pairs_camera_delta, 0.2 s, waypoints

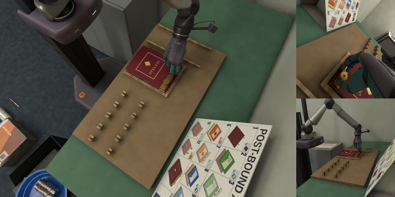R 121 -135 719, 4 34 94, -32 89 -31, 28, tips 15 25 124, 24 67 125, 6 68 125, -10 42 59, -22 40 54. Base. Camera 702, -4 -34 -94

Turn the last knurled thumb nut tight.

position x=+0 y=-1 z=+0 rotation rx=-1.9 ry=-12.8 rz=-35.7 grip=-1 thumb thumb_x=+0 thumb_y=+0 thumb_z=+0 index index_x=-1 index_y=+1 index_z=+0 middle middle_x=+0 middle_y=+0 middle_z=+0 ring ring_x=+0 ring_y=-3 ring_z=+4 little little_x=+1 little_y=-1 little_z=+3 | base forward=+0 left=+0 turn_left=+0.0
